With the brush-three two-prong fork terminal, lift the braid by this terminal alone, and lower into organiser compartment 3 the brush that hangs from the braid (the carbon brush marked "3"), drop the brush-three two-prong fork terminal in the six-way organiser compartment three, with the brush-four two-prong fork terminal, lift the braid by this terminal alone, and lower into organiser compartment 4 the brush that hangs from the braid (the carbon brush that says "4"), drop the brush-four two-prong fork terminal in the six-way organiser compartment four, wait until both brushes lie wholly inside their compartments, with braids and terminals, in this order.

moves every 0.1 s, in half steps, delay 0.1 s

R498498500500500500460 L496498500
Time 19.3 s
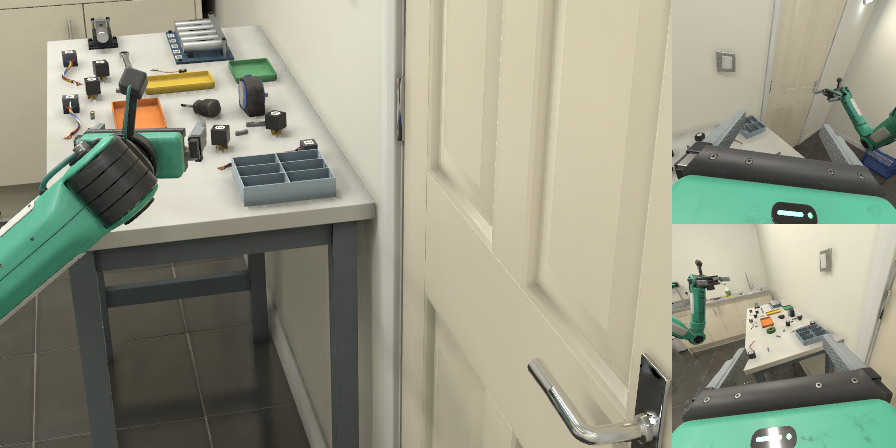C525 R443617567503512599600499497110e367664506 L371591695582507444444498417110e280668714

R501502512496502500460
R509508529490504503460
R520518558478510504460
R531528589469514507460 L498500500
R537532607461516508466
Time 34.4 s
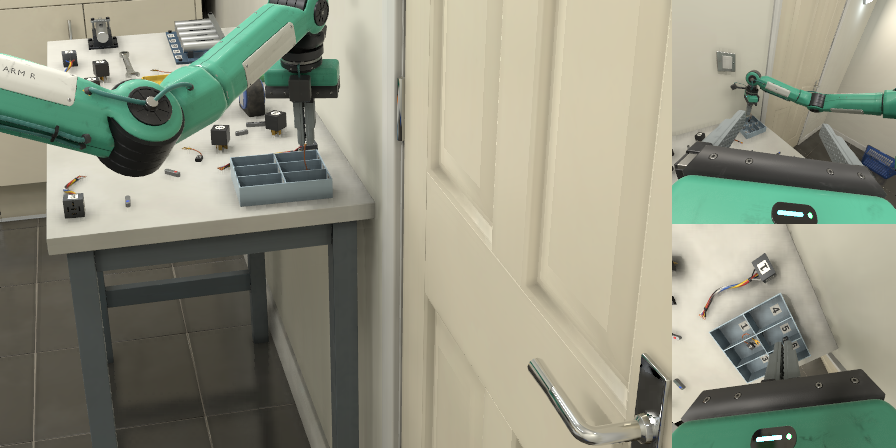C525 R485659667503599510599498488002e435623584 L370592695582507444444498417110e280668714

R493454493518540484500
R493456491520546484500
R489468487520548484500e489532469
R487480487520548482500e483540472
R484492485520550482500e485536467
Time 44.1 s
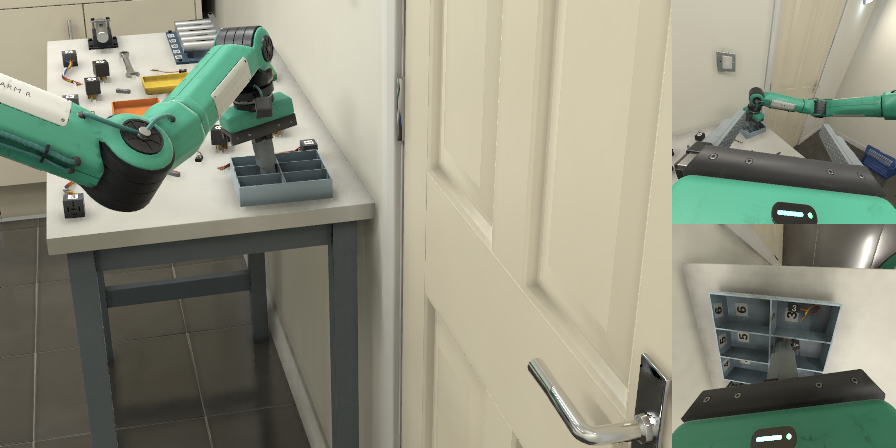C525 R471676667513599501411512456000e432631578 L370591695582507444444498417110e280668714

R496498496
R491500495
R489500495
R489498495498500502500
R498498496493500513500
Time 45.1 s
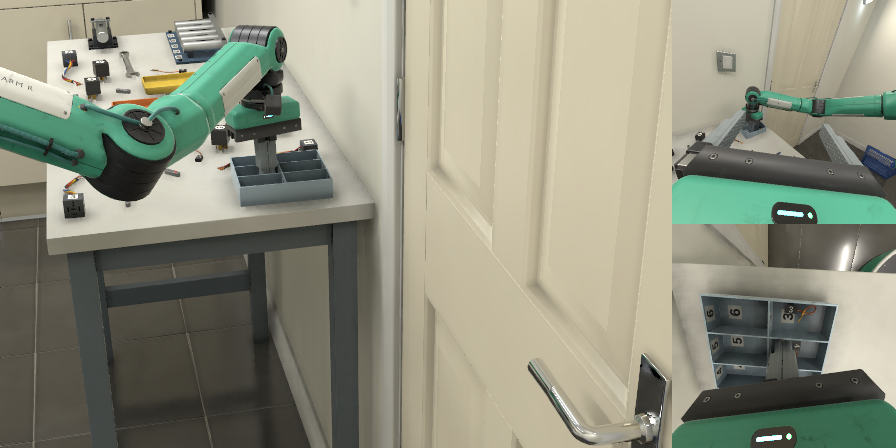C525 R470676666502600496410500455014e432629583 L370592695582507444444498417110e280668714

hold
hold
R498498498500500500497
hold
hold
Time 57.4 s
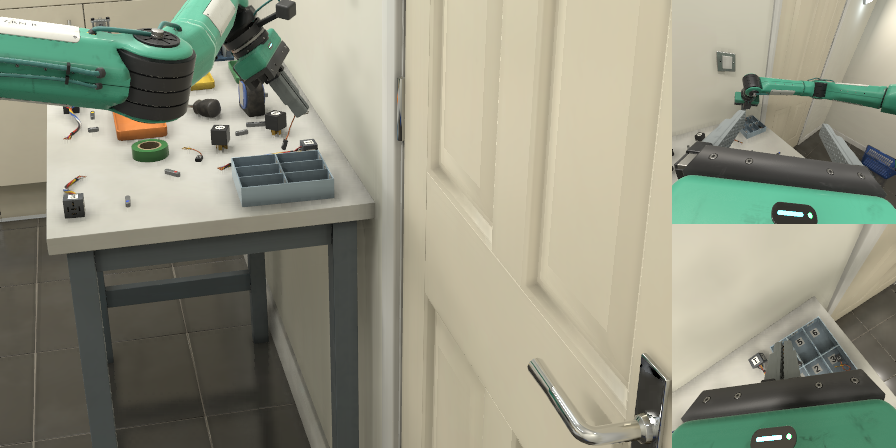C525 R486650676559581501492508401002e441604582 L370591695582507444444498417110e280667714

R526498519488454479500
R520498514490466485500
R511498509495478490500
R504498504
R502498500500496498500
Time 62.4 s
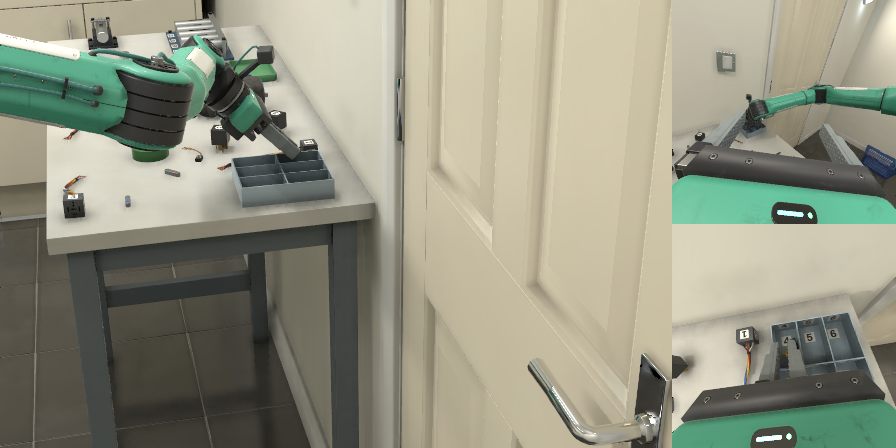C525 R479664679567573514521500402012e441610578 L370591695582507444444498417110e280667714

R457412490500500500537
R453410491
R453412491e510460495
R463432492
R475454494
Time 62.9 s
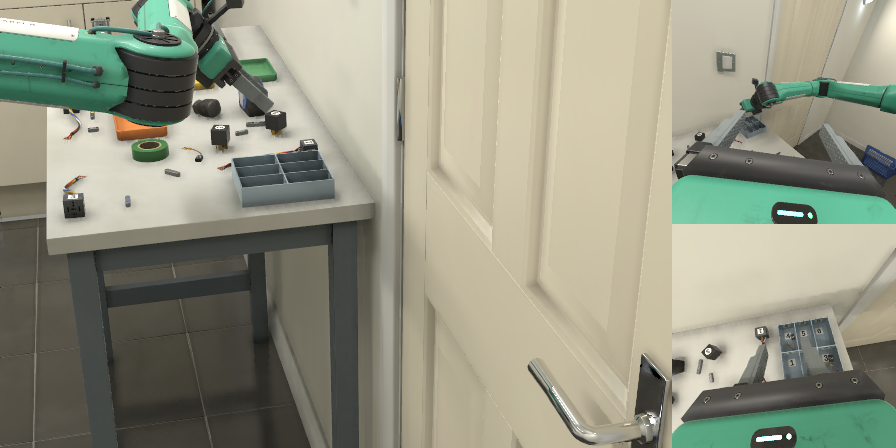C525 R468642676567573515521500402049e443601575 L370591695582507444444498417110e280668714

R487480495
hold
hold
hold
R498496500
hold
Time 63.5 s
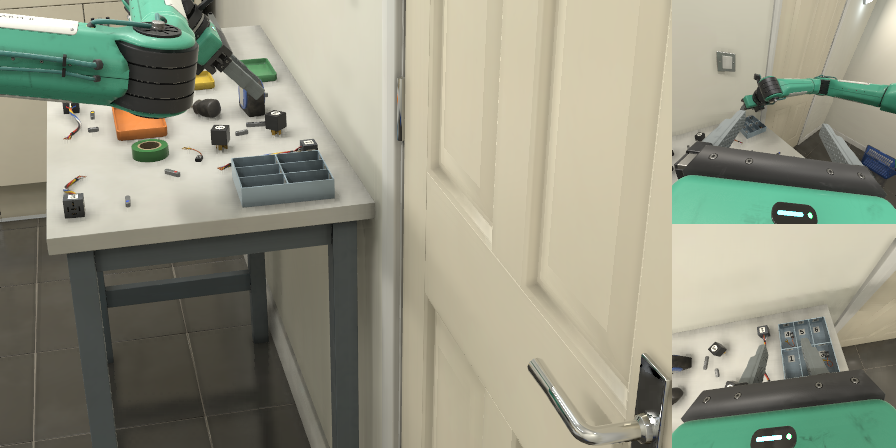C525 R467639676567573514521500402049e444600575 L370591695582507444444498417110e280668714

hold
hold
hold
hold
hold
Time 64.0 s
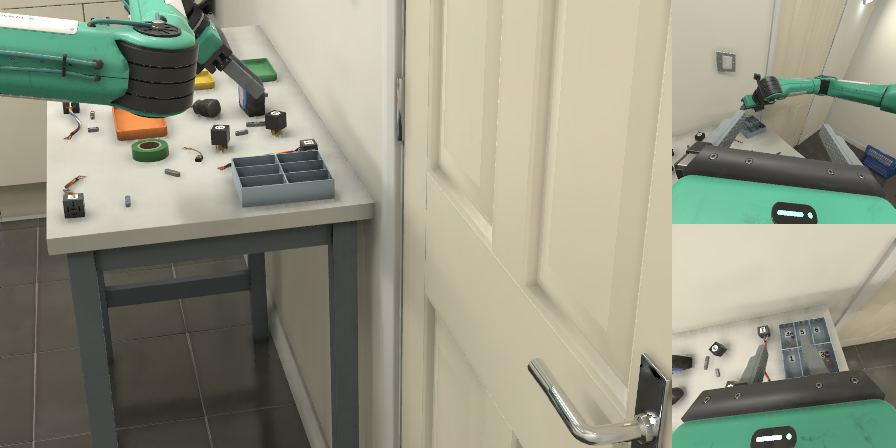C525 R467639676567573514521500402049e444600575 L370591695582507444444498417110e280668714

hold
hold
hold
hold
hold
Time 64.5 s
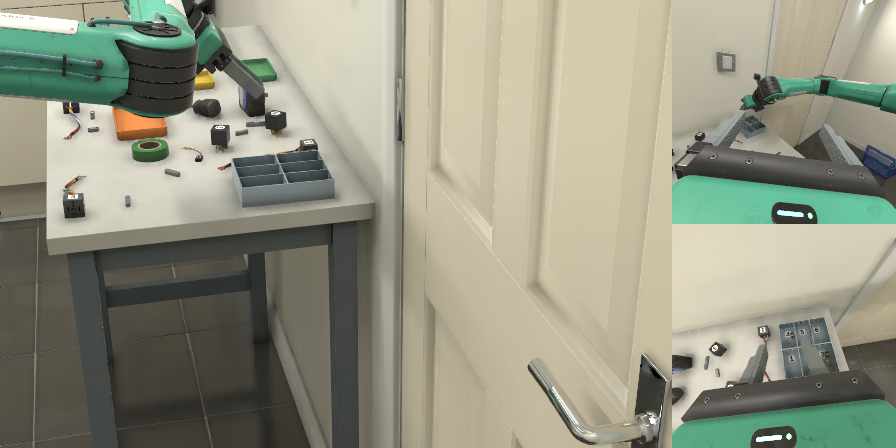C525 R467639676567573514521500402049e444600575 L370591695582507444444498417110e280668714

done
